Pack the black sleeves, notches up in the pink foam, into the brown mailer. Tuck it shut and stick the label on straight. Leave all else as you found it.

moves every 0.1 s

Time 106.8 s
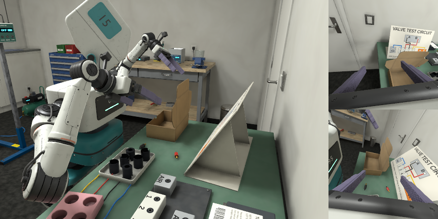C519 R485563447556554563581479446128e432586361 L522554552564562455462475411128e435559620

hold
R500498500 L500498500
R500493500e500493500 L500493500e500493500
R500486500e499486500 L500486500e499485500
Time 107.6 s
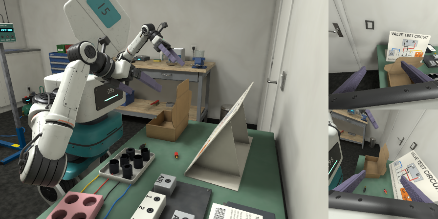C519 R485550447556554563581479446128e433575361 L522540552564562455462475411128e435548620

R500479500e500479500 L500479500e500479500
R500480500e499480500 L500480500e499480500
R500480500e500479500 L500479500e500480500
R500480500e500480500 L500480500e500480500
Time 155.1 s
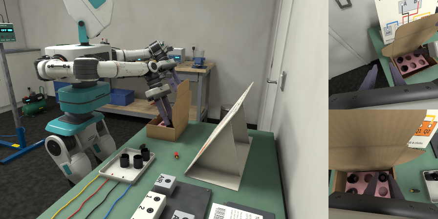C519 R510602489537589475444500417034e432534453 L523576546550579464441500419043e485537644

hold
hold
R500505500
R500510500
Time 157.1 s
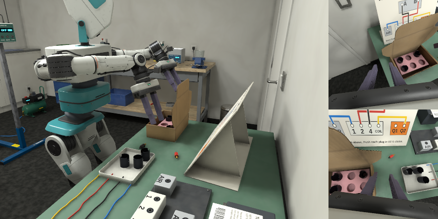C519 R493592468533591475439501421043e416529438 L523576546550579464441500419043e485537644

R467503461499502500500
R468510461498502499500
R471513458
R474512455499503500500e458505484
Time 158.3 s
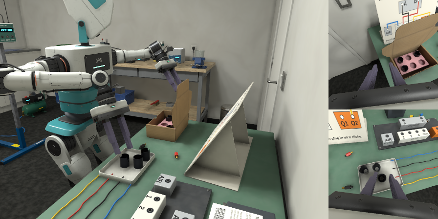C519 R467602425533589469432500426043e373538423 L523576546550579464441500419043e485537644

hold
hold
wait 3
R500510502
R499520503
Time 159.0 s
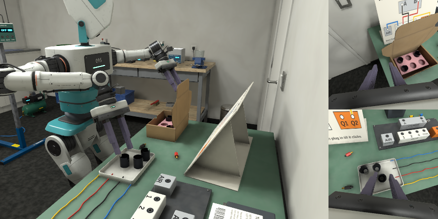C519 R467603426533589469432500426043e374538423 L523576546550579464441500419043e485537644

R499521502
R500516500
R500509500
hold
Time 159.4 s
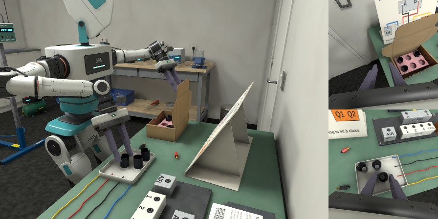C519 R467611426533589469432500426043e374540423 L523576546550579464441500419043e485537644

hold
R500499500500500500481
hold
hold
hold
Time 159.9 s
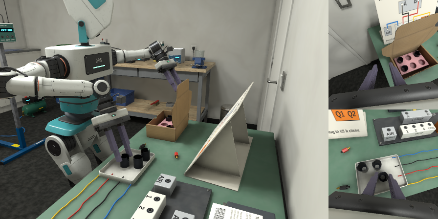C519 R467611426533589469432500426034e374540423 L523576546550579464441500419043e485537644

hold
hold
R500498500
R500486500
R501473500e497489500
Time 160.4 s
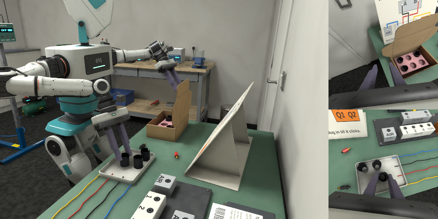C519 R467608426533589469432500426034e374540423 L523576546550579464441500419043e485537644

R503469504
R509471510501499501500
R519476521501497501500
R526479532501496501500
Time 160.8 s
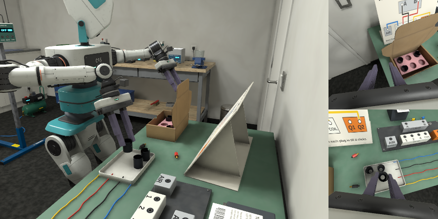C519 R471596431533590471434500425034e379535423 L523576546550579464441500419043e485537644

R528482538500496501500
R526485542500495500500
R522489544500496499500e535489512
R519492547500496499500e534489514
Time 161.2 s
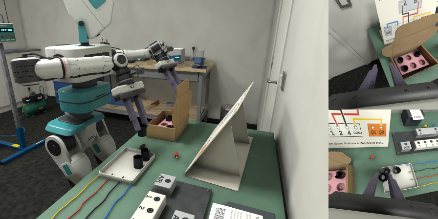C519 R482589449534590473439500421034e396530428 L523576546550579464441500419043e485537644

R517494549500496499500e534491516
R517495549499497498500e534492518
R517495549499497498500
R516496549499496498500
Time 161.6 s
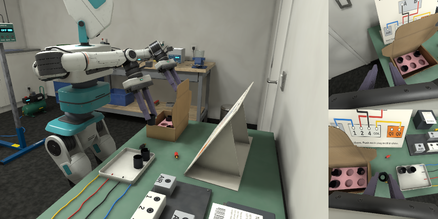C519 R490586471537589474443500418034e412526436 L523576546550579464441500419043e485537644

R515499548500496499500
R514504545500496499500
R511517537501495500500
R507529527502494501500
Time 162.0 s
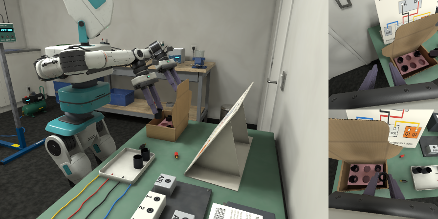C519 R496589491539589476448500414034e425527446 L523576546550579464441500419043e485537644

R504534514501495501500e509513506
R501531504
R500518501
hold
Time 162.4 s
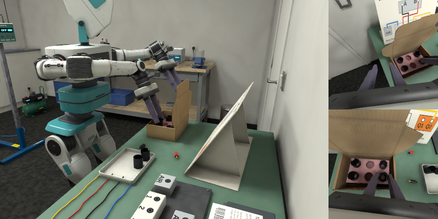C519 R497602494540589478452500412034e428532448 L523576546550579464441500419043e485536644

hold
hold
R500504499
R500509499
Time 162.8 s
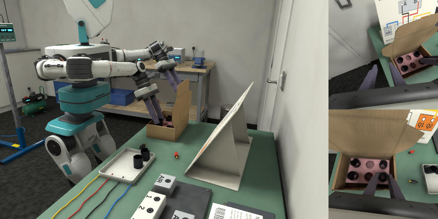C519 R497603494540589478452500412034e427532448 L523576546550579464441500419043e485537644

R500511500
R500511500
R500510500
R500509500500500500510
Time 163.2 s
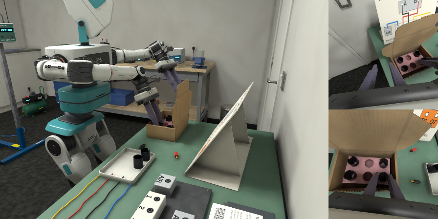C519 R497608494540589478452500412034e428535448 L523576546550579464441500419043e485537644

R500506500500500500509
hold
hold
R499498500
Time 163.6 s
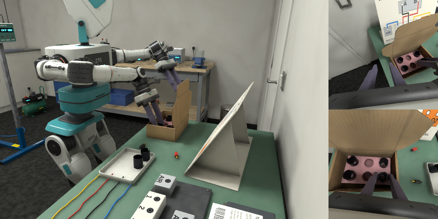C519 R497609494540589478452500412043e428536448 L523576546550579464441500419043e485537644

R498487500
R497475499
R495472489501499501500
R493475477501498502500
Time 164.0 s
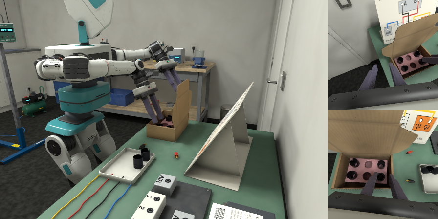C519 R495599491539590479453500412043e425532446 L523576546550579464441500419043e485537644

R492479466501498503500
R492484459501497503500
R494492455500497501500e467499476
R497500454500497499500e468502479
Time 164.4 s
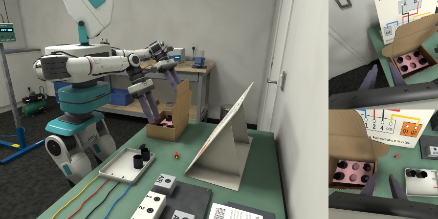C519 R492593473538591482457500410043e412530436 L523576546550579464441500419043e485537644

R498506453499497498500e468505481
R497510452499498498500
R493512453499499499500
R489513454499500499500
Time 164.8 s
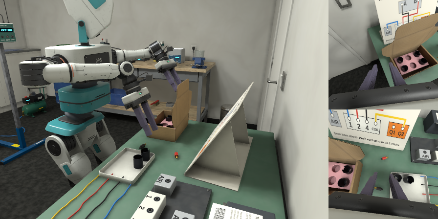C519 R490598452541590482459500409043e399533428 L523576546550579464441500419043e485537644

R486513455499500499500
R485513459
R491507474500500499500
R497502491
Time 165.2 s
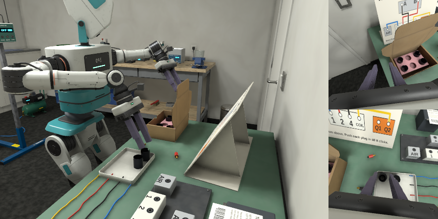C519 R485602437542589482460501408043e387537424 L523576546550579464441500419043e485537644

R500500500
hold
hold
hold
R500510500
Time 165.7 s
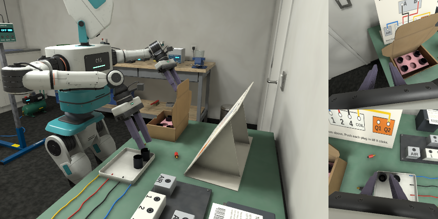C519 R485602438542589482460500409043e386537424 L523576546550579464441500419043e485537644

R500520500
R500521500
R500516500e501503500
R500508500e501499500 Le500503501
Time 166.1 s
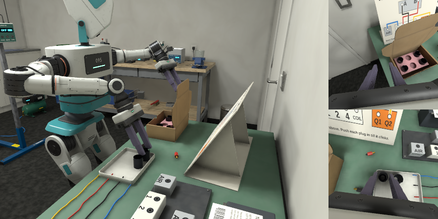C519 R485610438542589482459500409043e387540424 L523576546550579464441500419043e485536644

R500502500
hold
R500500500500500500481
R500500500
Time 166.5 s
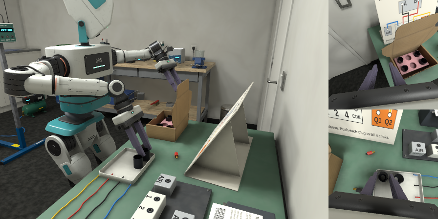C519 R485611438542589482459500409043e387539424 L523576546550579464441500419043e485537644

hold
hold
hold
hold
R500497500
